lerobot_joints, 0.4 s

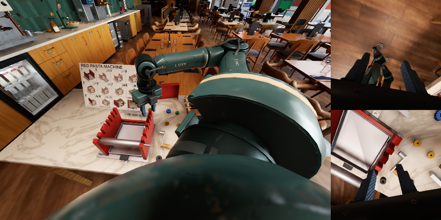R joints 98 81 -99 132 -91 85 -113, 333 -303 206, 5 3 -100, -26 -96 -4, 40. L joints 103 105 -89 130 -83 102 -99, 262 422 261, 0 -1 -100, 82 -58 1, 61. Torso joints 491. Base. Head -55 46. Camera 75 -66 569, 40 -57 -72, -82 -57 0
{"right_j1.pos": 98.0, "right_j2.pos": 80.6, "right_j3.pos": -99.0, "right_j4.pos": 132.2, "right_j5.pos": -91.1, "right_j6.pos": 85.0, "right_j7.pos": -113.2, "right_grip.pos": 37, "left_j1.pos": 103.3, "left_j2.pos": 105.1, "left_j3.pos": -89.3, "left_j4.pos": 130.0, "left_j5.pos": -83.0, "left_j6.pos": 102.4, "left_j7.pos": -99.4, "left_grip.pos": 56, "t1.pos": 490.5, "forward.pos": 0.0, "left.pos": 0.0, "turn_left.pos": 0.0, "pan.pos": -55.1, "tilt.pos": 46.1}

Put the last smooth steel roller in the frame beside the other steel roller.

{"right_j1.pos": 96.2, "right_j2.pos": 96.2, "right_j3.pos": -96.2, "right_j4.pos": 124.8, "right_j5.pos": -90.3, "right_j6.pos": 90.4, "right_j7.pos": -105.2, "right_grip.pos": 37, "left_j1.pos": 103.3, "left_j2.pos": 105.0, "left_j3.pos": -89.2, "left_j4.pos": 130.1, "left_j5.pos": -83.0, "left_j6.pos": 102.5, "left_j7.pos": -99.3, "left_grip.pos": 56, "t1.pos": 490.6, "forward.pos": 0.1, "left.pos": 0.1, "turn_left.pos": 0.0, "pan.pos": -55.0, "tilt.pos": 46.0}
